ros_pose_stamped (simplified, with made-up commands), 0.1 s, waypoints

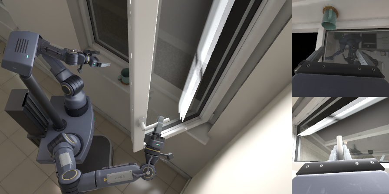R 567 -196 1445, 26 89 38, -19 43 -88, 17. L 257 335 1245, 67 49 -55, -60 80 -1, 109. Camera 453 -619 2298, 5 53 -84, 100 -3 5
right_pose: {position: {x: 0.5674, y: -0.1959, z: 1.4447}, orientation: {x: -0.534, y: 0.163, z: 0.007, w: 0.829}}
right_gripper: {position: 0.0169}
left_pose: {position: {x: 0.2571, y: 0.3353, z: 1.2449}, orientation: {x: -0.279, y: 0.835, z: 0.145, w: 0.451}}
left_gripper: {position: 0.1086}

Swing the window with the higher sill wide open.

right_pose: {position: {x: 0.5962, y: -0.2367, z: 1.4547}, orientation: {x: -0.487, y: 0.166, z: 0.072, w: 0.855}}
right_gripper: {position: 0.0001}
left_pose: {position: {x: 0.2564, y: 0.3359, z: 1.2452}, orientation: {x: -0.277, y: 0.836, z: 0.145, w: 0.452}}
